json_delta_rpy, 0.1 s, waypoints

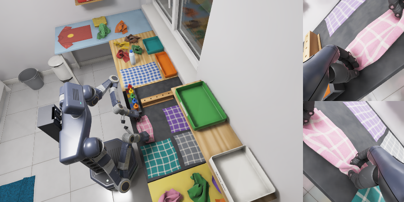R 386 -100 21, 0 1 -100, 96 28 0, 0, tips 18 46 120, 24 61 125, 7 59 125, -10 43 56, -22 42 51. L 368 88 16, 1 0 -100, -99 14 -1, 2, tips 16 -46 125, 24 -63 126, 6 -62 125, -10 -40 65, -21 -39 59. Base. Camera 361 -652 1338, 12 56 -82, 95 -29 -6

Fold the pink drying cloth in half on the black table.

{"right": {"thumb": {"thumb_x": 0.9, "thumb_y": 20.2, "thumb_z": -10.3}, "index": {"index_x": -3.0, "index_y": -17.3, "index_z": -6.9}, "middle": {"middle_x": -1.5, "middle_y": -13.9, "middle_z": -7.3}, "ring": {"ring_x": -0.1, "ring_y": 0.2, "ring_z": -0.4}, "little": {"little_x": 0.5, "little_y": -0.2, "little_z": 0.2}}, "left": {"position": {"x": -0.5, "y": 0.5, "z": -2.3}, "rotation": {"roll": 0.1, "pitch": 0.4, "yaw": 0.0}, "grip": 0.00, "thumb": {"thumb_x": 3.5, "thumb_y": -34.6, "thumb_z": -17.4}, "index": {"index_x": -3.0, "index_y": 18.5, "index_z": -6.6}, "middle": {"middle_x": -1.0, "middle_y": 16.9, "middle_z": -7.5}, "ring": {"ring_x": 0.0, "ring_y": 0.0, "ring_z": -4.1}, "little": {"little_x": 0.3, "little_y": 0.0, "little_z": -4.2}}, "base": {"forward": 0.3, "left": 0.0, "turn_left": 0.0}}
